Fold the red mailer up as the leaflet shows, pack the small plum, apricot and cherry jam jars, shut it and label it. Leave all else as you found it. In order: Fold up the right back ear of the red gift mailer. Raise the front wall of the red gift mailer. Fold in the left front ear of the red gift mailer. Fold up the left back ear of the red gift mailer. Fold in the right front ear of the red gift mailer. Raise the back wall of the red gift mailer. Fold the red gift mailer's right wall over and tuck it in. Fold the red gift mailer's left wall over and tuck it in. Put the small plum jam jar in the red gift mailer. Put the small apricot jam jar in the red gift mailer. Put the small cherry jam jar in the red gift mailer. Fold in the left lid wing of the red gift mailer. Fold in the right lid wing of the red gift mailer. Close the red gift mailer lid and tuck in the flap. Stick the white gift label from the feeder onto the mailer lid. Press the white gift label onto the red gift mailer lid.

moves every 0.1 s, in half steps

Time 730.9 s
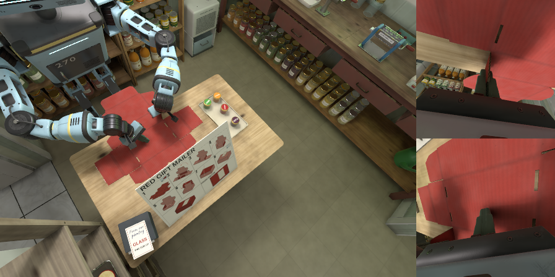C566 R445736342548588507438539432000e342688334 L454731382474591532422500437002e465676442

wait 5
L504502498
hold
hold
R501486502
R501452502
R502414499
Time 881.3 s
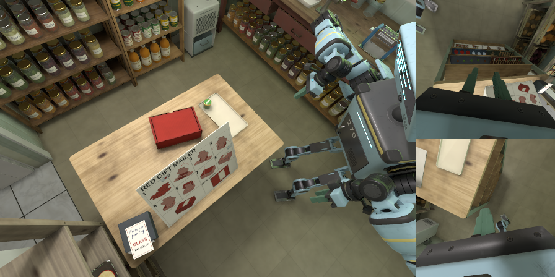C566 R624692389466594499529512595000e655650465 L618692270466594499420470448034e672651203

B507540458
B507540457
B507540457
B507540457
B507540457
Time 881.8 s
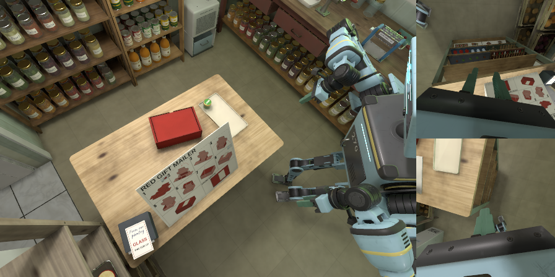C566 R630692382466594504544512589000e673650452 L605692266466594504413470461034e647651191

B507540457
B507540457
B507540458
B507539458
B507539458
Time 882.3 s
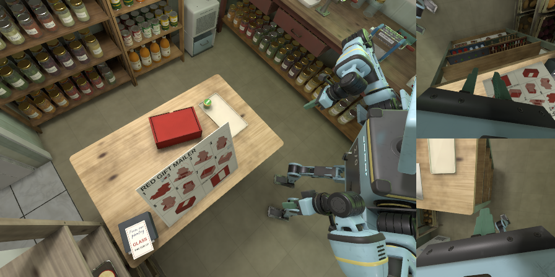C566 R634692375467594510558512581000e688650437 L590692264467594510408470476034e620651183

B506539459
B506538459
B506537460
B507537461
B506536462
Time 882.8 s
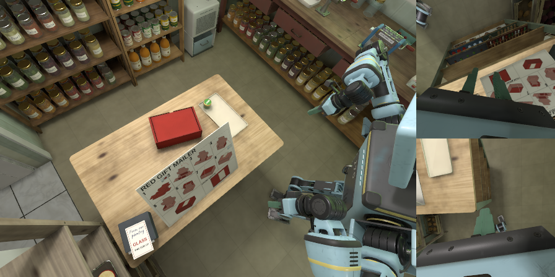C566 R637692367469594515570512571000e699650420 L577692265469594515405470491034e593651180

B506535462
B506534463
B506533465
B505532466
B505531467
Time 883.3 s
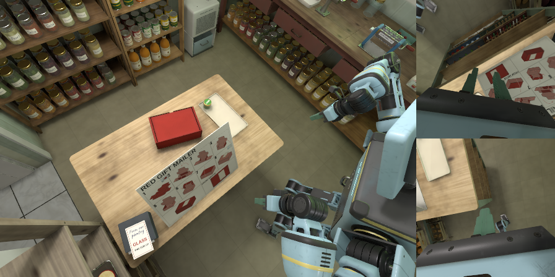C566 R638692360472594519579512560000e708650404 L564692267471594519405470504034e569651181

B505530468
B505528470
B504527471
B504526472
B504525474
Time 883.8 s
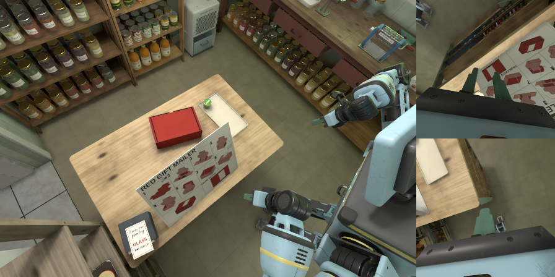C566 R639692354474594522585512551000e713650389 L555692270474594522406470515034e549651184

B504523476
B503521477
B503519479
B503518481
B502517482
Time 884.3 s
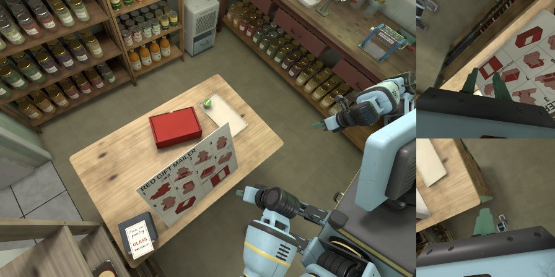C566 R639692350476594524589512543000e715650379 L548692273476594524407470523034e535651188

B502515484
B502513486
B502511488
B501510490
B501508492
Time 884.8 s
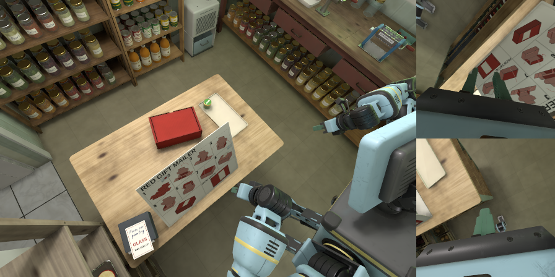C566 R638692347477594525592512538000e717650372 L544692275477594525409470528034e527651191

B501506494
B501504495
hold
hold
hold
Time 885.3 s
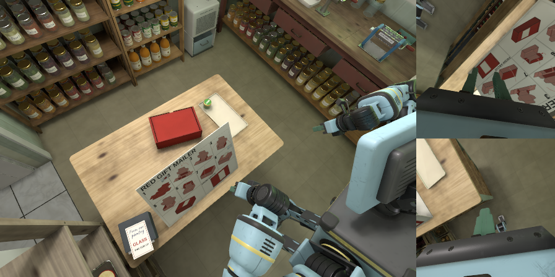C566 R638692346478594526592512537000e717650370 L543692276477594526409470529034e524651192

hold
hold
L478502483502506506500
L453506465506510510500
L435508449510514513500
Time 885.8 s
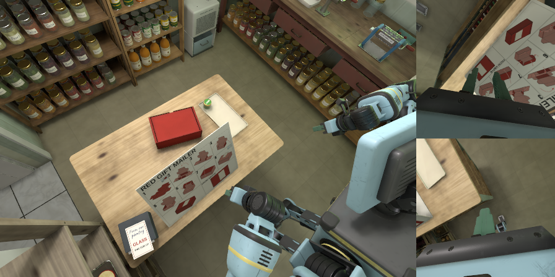C566 R638692347478594526592512537000e717650370 L536693271474592530412465533034e525655185

L425510440510518518500
L419510436510520520500
L420510438510520520500
L420508438510520520500
L420508438510520520500
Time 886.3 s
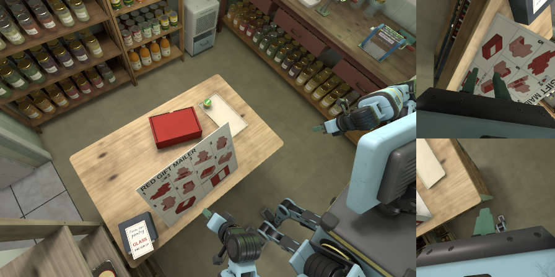C566 R638692346478594526592512537000e717650370 L514695255466582545428446543034e537671158

L417510437512518519500e564552435
L419510436512518519500e557550450
L420508438510520520500e553542456
L420508438510520520500e542532472
L423510439510520520500e538528476
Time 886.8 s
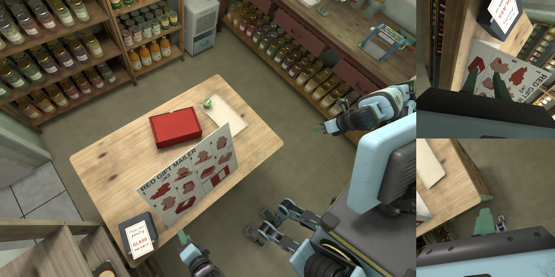C566 R638692346478594526592512537000e717650370 L493697239462572559445432548034e552683144

L423508439510520520500e526522485
L422510437510520520500e518516490
L420508438510520520500e504516500
L422508437510518520500e495504504
L425506440510518520500
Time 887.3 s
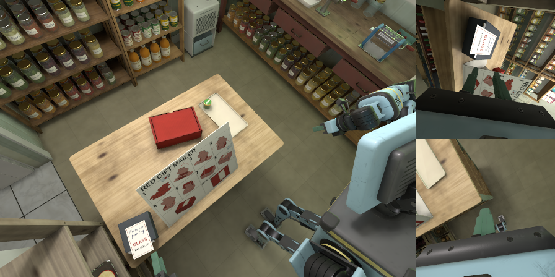C566 R638692346478594526592512537000e717650370 L469700221463556574469418547034e555687143

L435506447509516516500
L448504459508514514500e479488513
L471502477e489482505
Le498494501
L500500500
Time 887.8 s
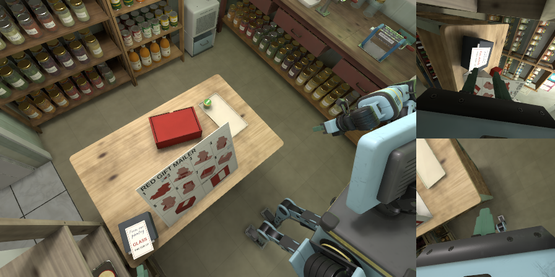C566 R638692346478594526592512537000e717650370 L460700213465550579479413545034e552685145

hold
L500508500
L501534502
L500562506
L495574519
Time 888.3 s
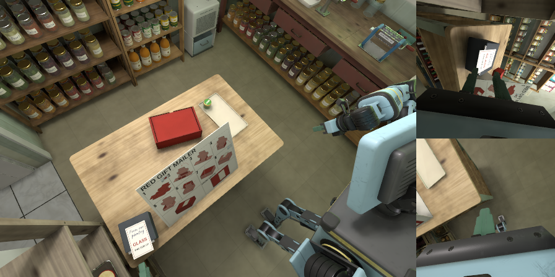C566 R638692346478594526592512537000e717650370 L460710215465550579479413545034e552686145

L488570533
L482544544
L480518545
L486504530
hold
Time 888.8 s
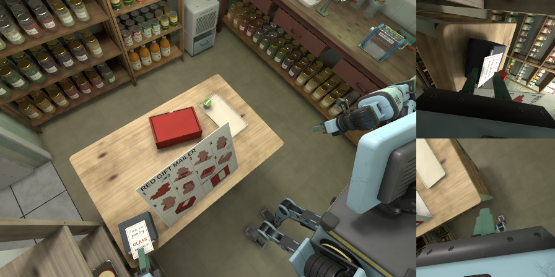C566 R638692347478594526592512537000e717650370 L456718224465550579479413546034e546683150

hold
hold
hold
L501500502
L501498502500500500488
L500496500
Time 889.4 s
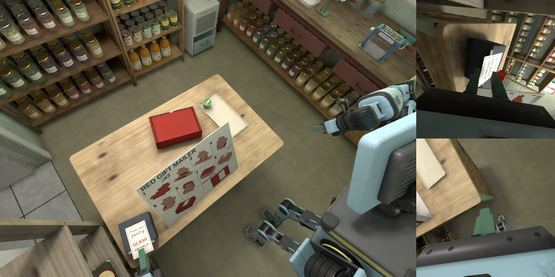C566 R638692346478594526592512537000e717650370 L456718224465550579479413545022e546683150

L500492500500500500484
L500492500
L500492500500500500491
L500490500
L501494497
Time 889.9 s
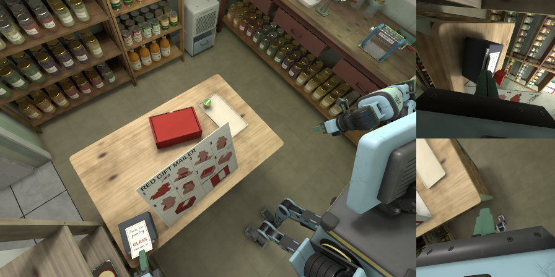C566 R638692347478594526592512537000e717650370 L456715225465550579479413545000e546683149

L501494497
hold
hold
hold
hold
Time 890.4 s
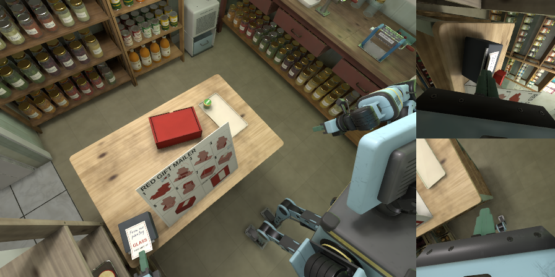C566 R638692346478594526592512537000e717650370 L456715224465550579479413545000e546683149

L499476503
L497450503
L499426503
L507414501
L534422503495498498500
